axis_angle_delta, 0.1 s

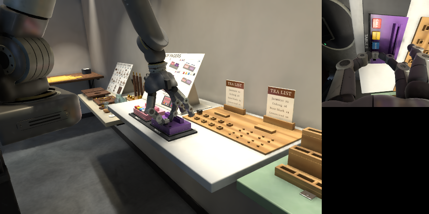R 453 -95 56, 10 -2 -99, 97 -20 11, 15, tips 0 -21 176, 30 95 176, 0 18 178, -30 94 177. Base. Camera -45 -681 327, 61 74 -29, 76 -65 -7

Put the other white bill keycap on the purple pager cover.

position: 0.1 0.0 -0.4; rotation: 0.23 0.97 -0.01 0.6; gripper: 0.1; thumb: 0.0 0.6 -0.2; index: 0.0 0.0 0.0; middle: 0.0 -0.9 -0.3; ring: 0.0 0.0 0.0
base: 0.0 0.0 0.0
